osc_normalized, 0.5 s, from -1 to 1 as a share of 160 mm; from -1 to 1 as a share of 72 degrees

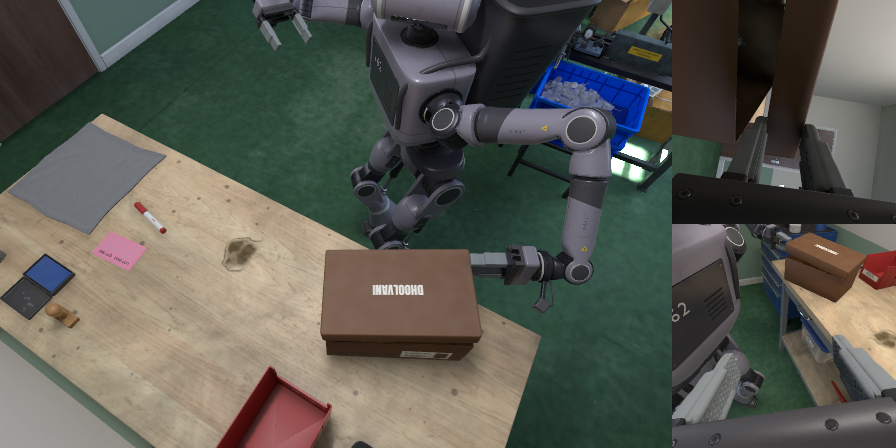R 381 -100 304, -32 84 -44, 87 45 21, 94. L 123 588 164, 95 -31 -8, 6 -6 100, 35. Camera 514 895 977, -13 -51 -85, -97 25 0

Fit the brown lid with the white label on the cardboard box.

[0.000, 0.000, 0.000, 0.000, 0.000, 0.000, -1.00, -0.017, 0.029, -0.086, -0.001, -0.003, -0.004, 0.47]
